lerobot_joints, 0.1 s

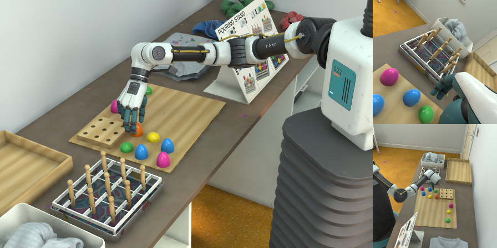R joints 14 59 92 84 -74 -44, 464 -456 100, 3 1 -100, 72 69 3, 52, tips 15 13 124, 23 80 125, 6 80 125, -10 40 66, -21 39 59. Torso joints 340. Base. Camera 921 855 1025, -36 -75 -56, -90 43 0
{"j1.pos": 14.3, "j2.pos": 58.7, "j3.pos": 91.9, "j4.pos": 84.4, "j5.pos": -73.6, "j6.pos": -43.5, "grip.pos": 54, "thumb_x.pos": 15.0, "thumb_y.pos": 13.0, "thumb_z.pos": 124.1, "index_x.pos": 23.4, "index_y.pos": 80.2, "index_z.pos": 125.2, "middle_x.pos": 6.2, "middle_y.pos": 80.2, "middle_z.pos": 124.9, "ring_x.pos": -9.8, "ring_y.pos": 39.9, "ring_z.pos": 65.7, "little_x.pos": -21.0, "little_y.pos": 38.9, "little_z.pos": 59.4, "t1.pos": 339.6, "forward.pos": 0.0, "left.pos": 0.0, "turn_left.pos": 0.0}

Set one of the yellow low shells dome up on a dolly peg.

{"j1.pos": 3.8, "j2.pos": 66.8, "j3.pos": 92.1, "j4.pos": 95.3, "j5.pos": -67.0, "j6.pos": -52.1, "grip.pos": 55, "thumb_x.pos": 15.0, "thumb_y.pos": 13.1, "thumb_z.pos": 124.1, "index_x.pos": 23.4, "index_y.pos": 80.1, "index_z.pos": 125.2, "middle_x.pos": 6.1, "middle_y.pos": 80.8, "middle_z.pos": 124.8, "ring_x.pos": -9.9, "ring_y.pos": 39.8, "ring_z.pos": 65.7, "little_x.pos": -21.5, "little_y.pos": 39.0, "little_z.pos": 58.9, "t1.pos": 339.6, "forward.pos": 0.1, "left.pos": 0.0, "turn_left.pos": 0.0}
